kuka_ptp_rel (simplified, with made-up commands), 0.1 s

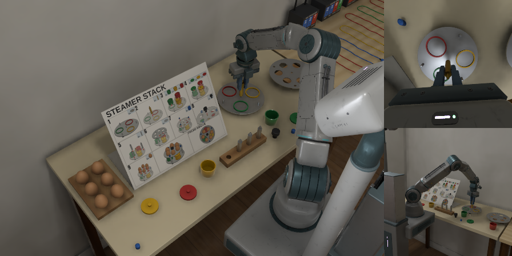R joints 58 46 38 89 -33 56 -167, 536 -311 79, 0 -1 -100, -39 -92 1, 15. Torso joints 536. Base. Camera -161 700 1187, 46 -48 -75, -72 -70 0

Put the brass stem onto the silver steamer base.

PTP_REL {A1 -0.15, A2 0.23, A3 -0.14, A4 -0.02, A5 -0.13, A6 -0.19, A7 0.12}
GRIP(0.0)
